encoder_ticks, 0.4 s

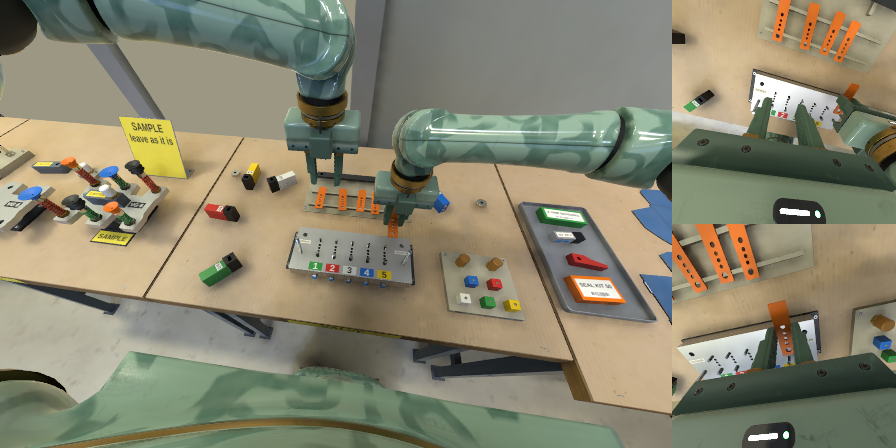R joints 101 25 -102 102 117 -94 105, 470 -82 89, 1 0 -100, 0 -100 0, 21. L joints 124 21 -111 99 139 -90 100, 471 69 198, -1 0 -100, 5 -100 -1, 33. Torso joints 291. Base. Camera 157 9 496, 57 7 -82, 13 -99 0
3201,2335,886,3206,3377,981,3242,21,3463,2283,781,3176,3628,1020,3191,33,291,0,0,2048

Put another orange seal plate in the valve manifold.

3207,2338,861,3322,3347,1004,3346,0,3335,2201,774,2971,3556,1045,3098,33,291,0,0,2048
